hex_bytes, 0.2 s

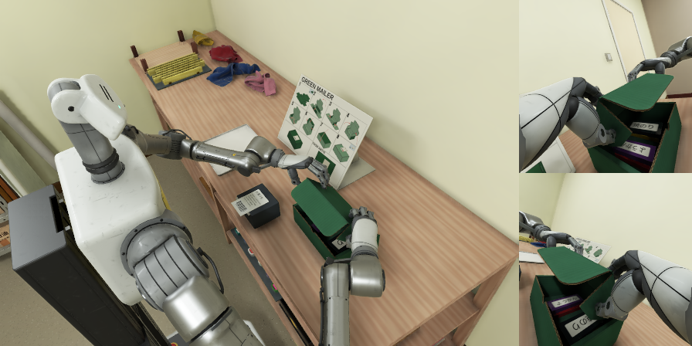R 155 868 668, -9 75 66, 37 -59 72, 48, tips 14 21 134, 24 87 135, 6 85 135, -11 85 132. L 70 869 842, 47 75 -47, -80 59 14, 47, tips 14 -22 133, 25 -86 135, 7 -85 134, -12 -86 131. Base. Camera 1016, -9 68 73, 99 13 0

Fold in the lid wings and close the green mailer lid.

80779F8348008008007FD7F47C880D8017E680D8007EA80D80081180080B86C82C80080080080A7F482F80380181A800800816800800800800800800800
